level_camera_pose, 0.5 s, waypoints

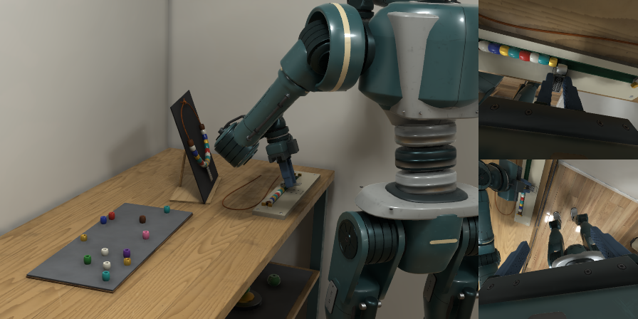R 299 240 1621, 0 100 0, 97 0 24, 110. L 162 562 1706, 31 94 -12, 35 1 94, 19. Base. Camera 601, 1 28 96, 100 -4 0
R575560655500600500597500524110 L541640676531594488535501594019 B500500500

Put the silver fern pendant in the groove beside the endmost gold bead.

L540643676532594488535501594034
